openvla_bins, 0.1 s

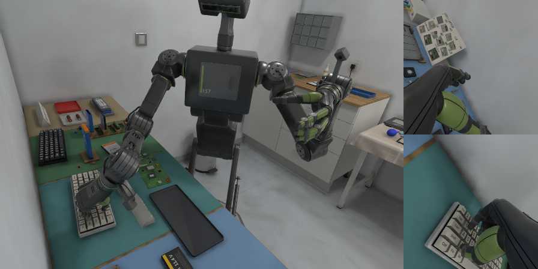R -326 236 751, -19 60 78, -87 27 -42, 17, tips 15 24 125, 15 69 125, 6 44 74, -10 40 66, -22 39 59. L 199 -51 563, -98 16 -10, -18 -59 79, 96, tips 15 12 123, 21 -106 124, 4 -106 125, -13 -107 122, -28 -104 102. Base. Camera 633, 8 -88 -46

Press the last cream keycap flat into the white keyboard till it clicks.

127 128 128 128 128 128 45 128 128 128 128 128 128 128 128 128 128 128 128 128 128 128 128 128 128 128 128 128 255 128 128 128 128 128 128 128 128 128 128 128 128 128 128 128 128 128 128
